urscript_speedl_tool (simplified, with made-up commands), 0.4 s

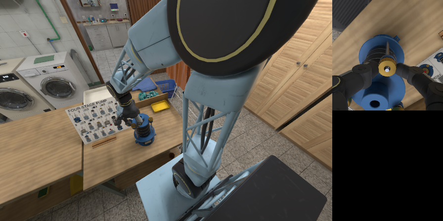R -204 564 406, 0 100 -1, -95 0 31, 22, tips 0 -25 175, 30 107 171, 0 21 177, -30 108 170. Base. Camera 1631, 0 73 68, 100 0 0

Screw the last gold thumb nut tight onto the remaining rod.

speedl(in_tool([0.001, -0.001, 0.001, 0.01, 0.00, 1.09]), a=5)
rq_move(243)
set_thumb([0.000, 0.000, 0.000])
set_index([0.000, -0.017, 0.009])
set_middle([0.000, 0.000, 0.000])
set_ring([0.000, -0.011, 0.006])
set_base([0.000, 0.000, 0.000])
